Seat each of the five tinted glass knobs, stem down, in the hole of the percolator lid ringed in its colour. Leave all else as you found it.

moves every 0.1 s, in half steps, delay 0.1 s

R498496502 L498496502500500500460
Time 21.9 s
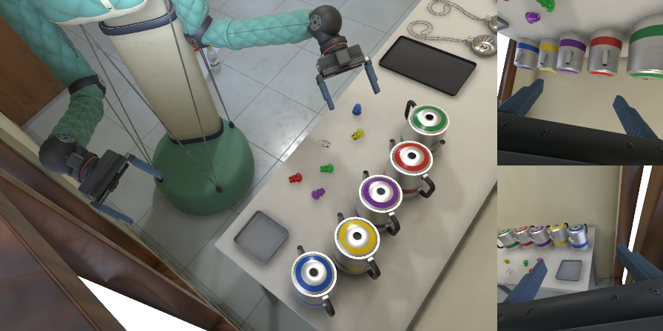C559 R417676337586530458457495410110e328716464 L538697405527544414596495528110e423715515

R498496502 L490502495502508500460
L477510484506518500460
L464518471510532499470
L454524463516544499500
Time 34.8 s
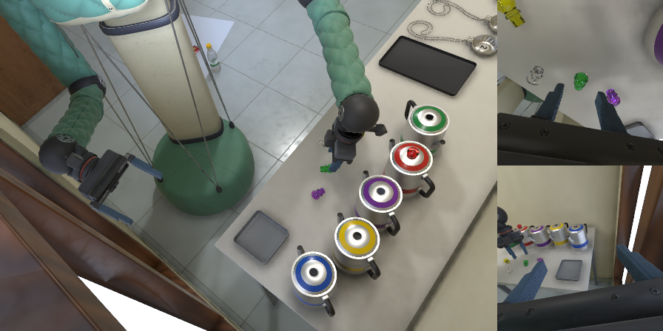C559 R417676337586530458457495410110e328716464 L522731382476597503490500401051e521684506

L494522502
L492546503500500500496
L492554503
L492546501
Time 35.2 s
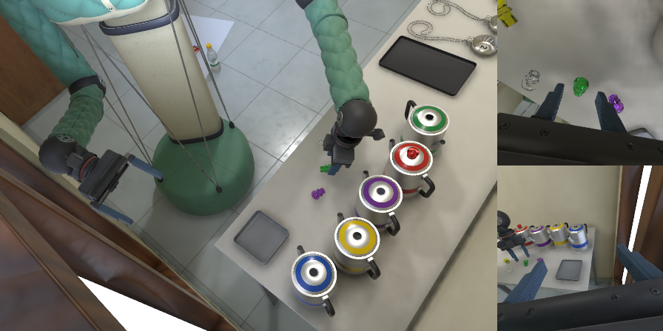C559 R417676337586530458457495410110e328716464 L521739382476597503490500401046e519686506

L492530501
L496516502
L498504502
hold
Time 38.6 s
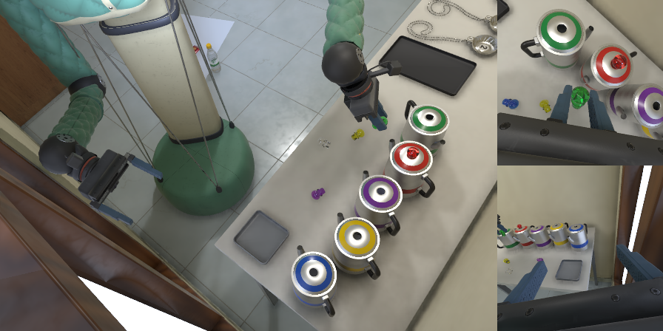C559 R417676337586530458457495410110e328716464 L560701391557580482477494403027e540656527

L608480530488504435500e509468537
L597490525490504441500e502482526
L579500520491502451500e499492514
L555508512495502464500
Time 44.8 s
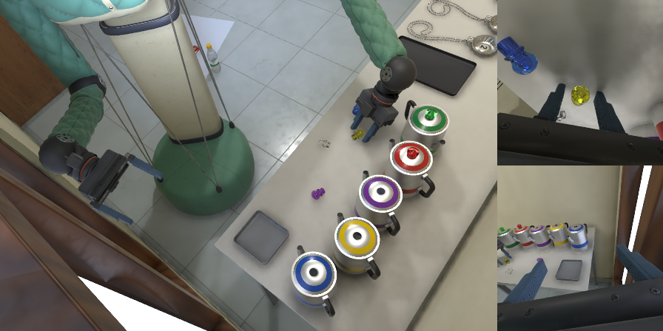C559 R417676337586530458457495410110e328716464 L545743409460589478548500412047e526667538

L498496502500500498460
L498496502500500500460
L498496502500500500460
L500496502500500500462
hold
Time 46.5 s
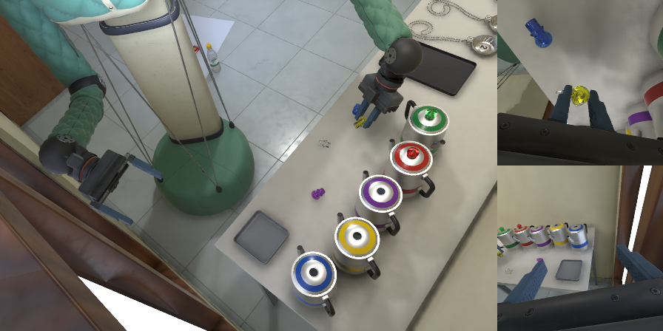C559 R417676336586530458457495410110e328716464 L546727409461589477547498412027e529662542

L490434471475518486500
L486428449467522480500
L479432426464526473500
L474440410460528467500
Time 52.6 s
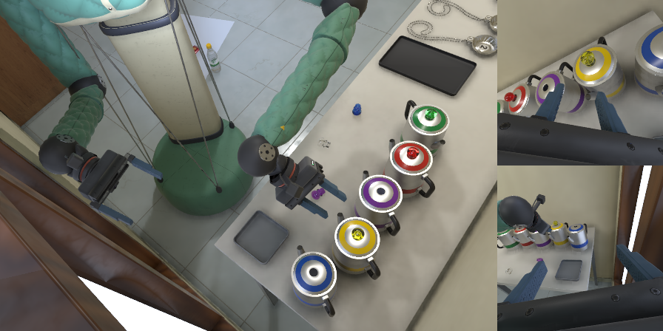C559 R417676336586530458457495410110e328716465 L517704338573563474432567472051e536666463

L475520536569518489500
L475524538569518493500
L475524538570520497500
L480522535562518500500e495492464
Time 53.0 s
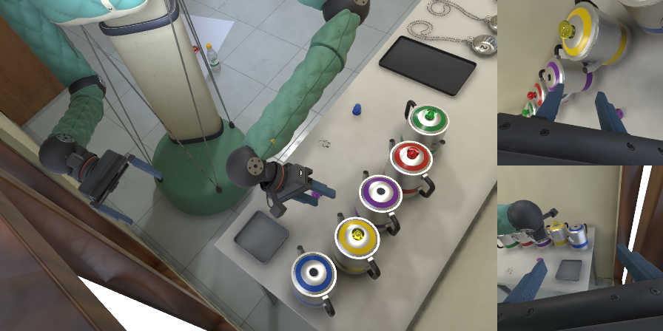C559 R417676336586530458457495410110e328716465 L513708344575566493435575512051e536664457

L482518523546514505500e509468457
L485516519536512506500e526438448
L489512519534510506500e528426442
L488518523539512509500e520436445
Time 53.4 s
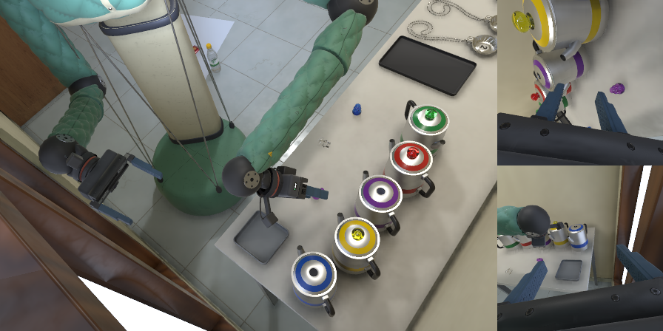C559 R417676336586530458457495410110e328716465 L509713349573568509436562545051e540653446

L484526529551518516500e510448449
L484534533559522520500e501466456
L484540535560524526500e492488469
L486544531554522528500e492494475
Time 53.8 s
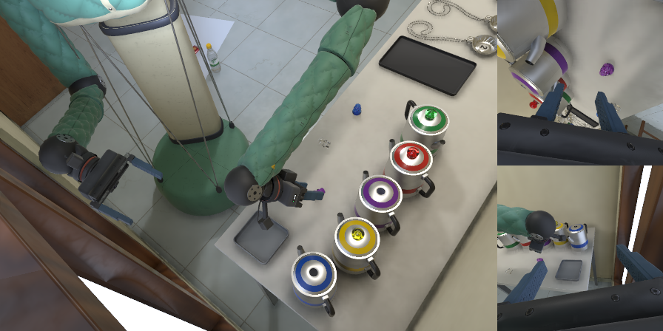C559 R417676336586530458457495410110e328716465 L507721356566570526439530573051e542645439

L490542527546520527500e496482472
L497536520533514522500e498474468
L501530516517508513500e498480476
L501520510
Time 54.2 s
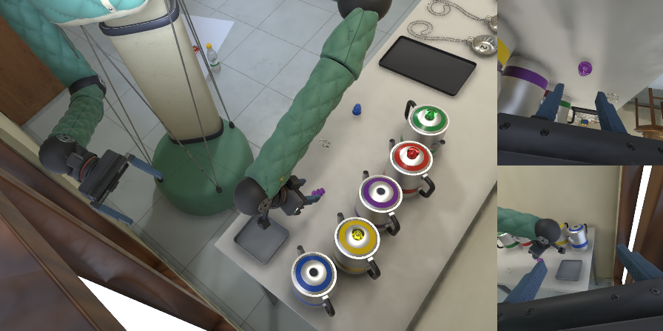C559 R417676336586530458457495410110e328716465 L506729360558572537445501584051e542640434

L500510506502500502500
L500500504
L498496502500500500500
hold
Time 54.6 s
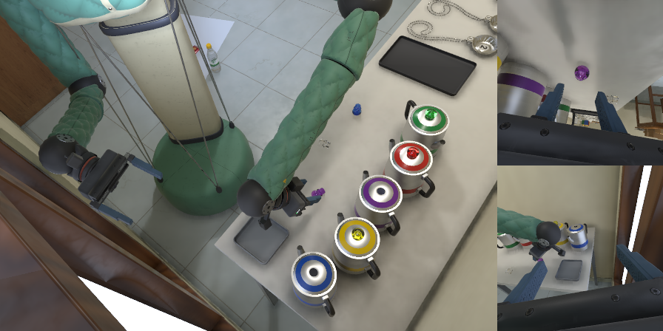C559 R417676337586530458457495410110e328716465 L506731360558572538445500584051e542640434

L502510504
L511532509
L515546513500500500496
L515546511
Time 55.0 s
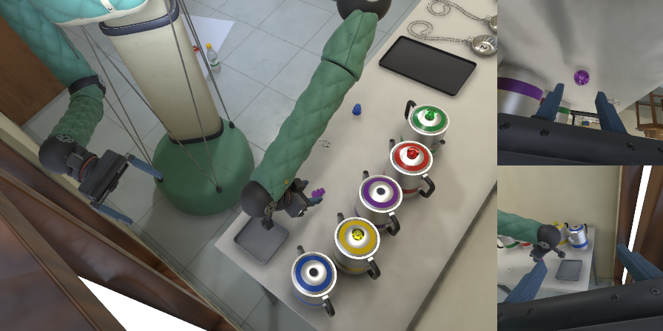C559 R417676336586530458457495410110e328716465 L508737362558572538445500584051e541642435

L511534509
L508522507
L504508504
hold
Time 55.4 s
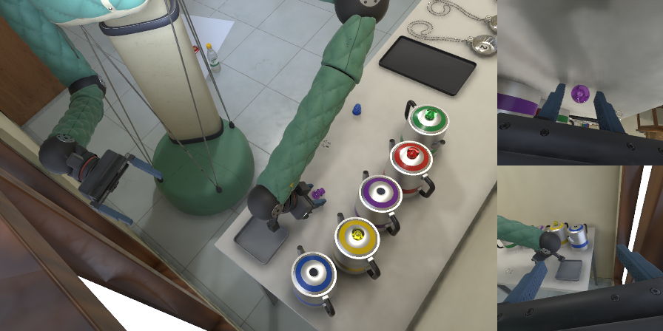C559 R417676336586530458457495410110e328716465 L510743363558572538445500584047e540644435

L498496502
L498496502498500500460
L498496502498500500460
L498496502500500500460
L498496502500500500460
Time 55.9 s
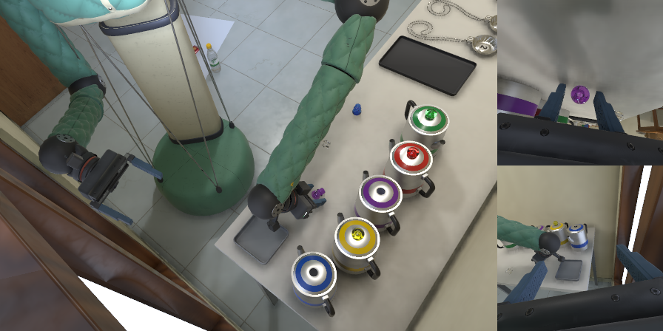C559 R417676337586530458457495410110e328716465 L510743363558573537445500584034e541644436

L498496502500500500473
hold
L498486502
L496466500
L494442500
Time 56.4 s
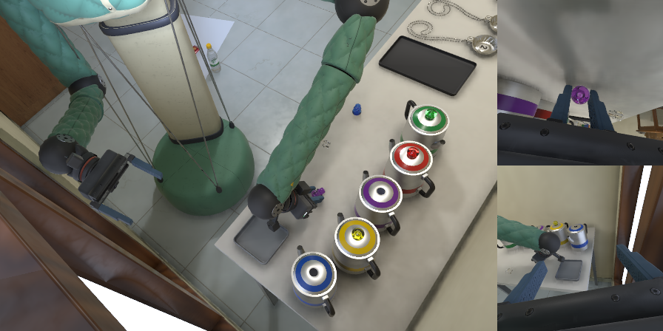C559 R417676336586530458457495410110e328716465 L510742363558573538446500584027e541644436

L492420497
L494430500
L496460502
hold
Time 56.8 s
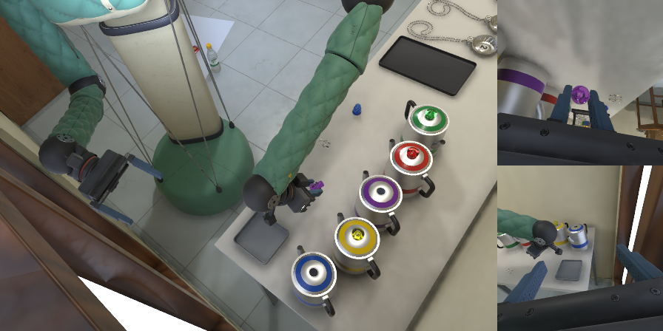C559 R417676337586530458457495410110e328716465 L509729362558573537446500584027e544639437

hold
hold
hold
L500476500490496493500e504490496
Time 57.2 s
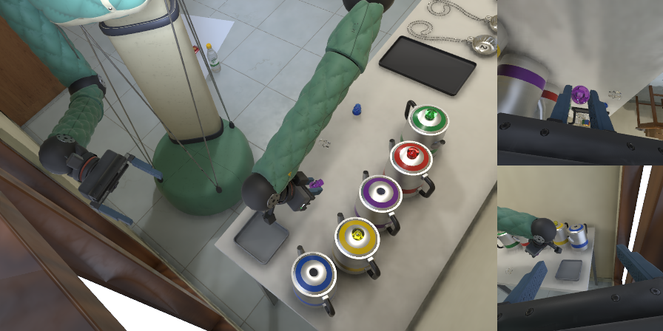C559 R417676336586530458457495410110e328716465 L509728362558573538445500584027e544639437

L504454498479492489500
L512438495465486484500
L520436495453480481500
L529434490441474482500
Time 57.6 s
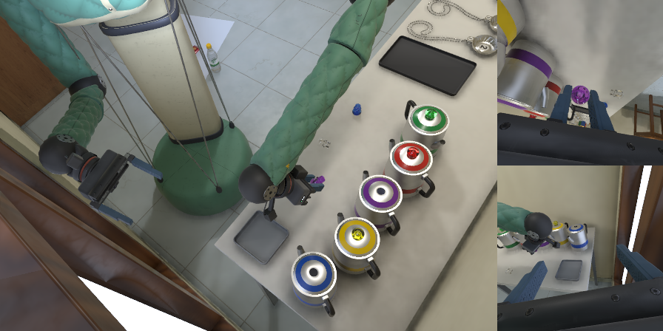C559 R417676336586530458457495410110e328716465 L511721362561573531442515580027e547635439

L537440489435472483500
L541448487435472489500
L543456485432472495500
L545462485432472501500e528464554
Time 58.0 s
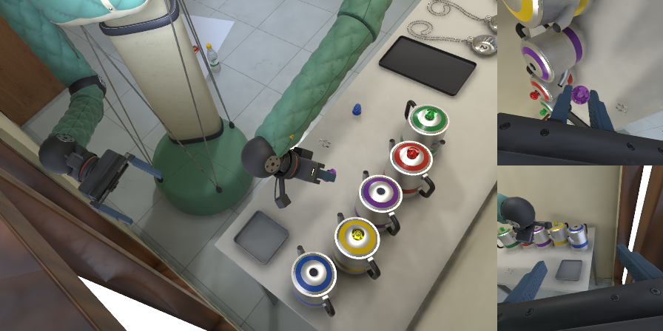C559 R417676337586530458457495410110e328716465 L519708358566575507431556546027e555627453

L545466485433470505500e528462554
L547468485433468513500
L545474485434470520500
L547478483436470524500
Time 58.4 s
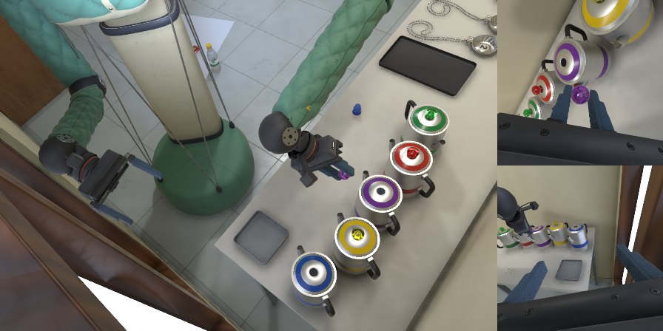C559 R417676337586530458457495410110e328716465 L530702355562577484422563499027e561618466

L547482483438468530500
L545488481443468536500
L543492483447468540500
L537500485455470539500
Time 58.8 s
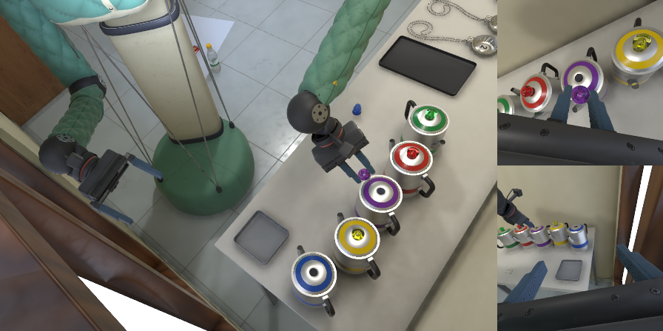C559 R417676337586530458457495410110e328716465 L538699351553578466417540462027e564612475

L531504484463474536500
L521510487476482528500
L513512491485488521500
L508510495491494511500
